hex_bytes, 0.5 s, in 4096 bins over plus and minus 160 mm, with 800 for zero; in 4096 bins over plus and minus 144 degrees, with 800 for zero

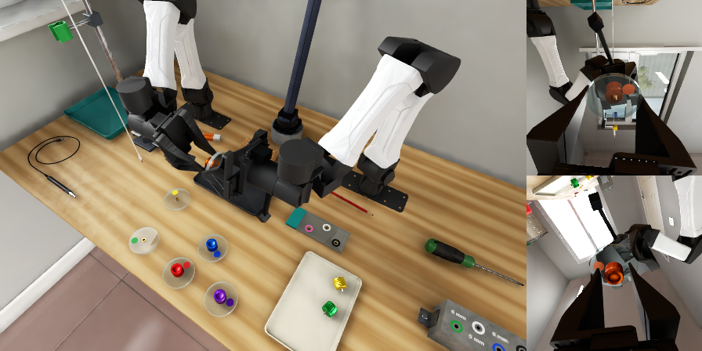R -115 449 404, 84 -1 -54, 53 -20 82, 40. L -97 446 389, -84 0 55, -54 -21 -82, 69. Camera 634, 0 77 64, 100 1 0

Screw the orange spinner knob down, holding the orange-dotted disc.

8067C37FF7FF80147A7777EF7E08047F77FD47937E
